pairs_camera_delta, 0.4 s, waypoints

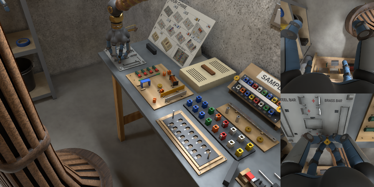R -120 -211 1355, 0 75 66, -29 63 -72, 19, tips 0 -19 178, 19 0 179, 0 20 179, -19 0 178. L -838 -480 1319, 0 75 66, 98 14 -16, 195, tips 0 110 179, 110 0 179, 0 -110 179, -110 0 179. Base. Camera 788, 0 -75 -66

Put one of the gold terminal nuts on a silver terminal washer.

R: position x=+1 y=+10 z=+10 rotation rx=-0.1 ry=-0.1 rz=-0.1 grip=-15 thumb thumb_x=+0 thumb_y=+5 thumb_z=-3 index index_x=-9 index_y=+0 index_z=-5 middle middle_x=+0 middle_y=-7 middle_z=-3 ring ring_x=+8 ring_y=+0 ring_z=-5 | L: position x=+0 y=+0 z=+0 rotation rx=+0.0 ry=+0.0 rz=+0.0 | base forward=+0 left=+0 turn_left=+0.0
